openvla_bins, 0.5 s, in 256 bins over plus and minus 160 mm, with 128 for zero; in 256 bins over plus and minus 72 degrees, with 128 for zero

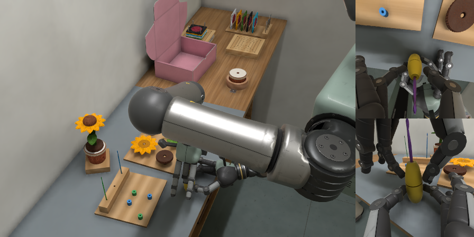R 44 203 1353, -98 22 3, -12 -64 76, 28, tips 0 -24 144, 23 78 145, 0 22 146, -23 78 145. L 38 174 1326, 2 76 65, 29 -62 73, 36, tips 0 28 145, 23 -100 131, 0 -26 146, -23 -96 134. Base. Camera 1061, -2 -77 -64

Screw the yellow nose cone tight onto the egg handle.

128 128 128 128 128 128 28 128 128 128 128 128 128 128 128 128 128 128 128 127 128 128 126 52 63 53 128 125 128 128 128 128 128 132 128 128 128 128 128 128 128
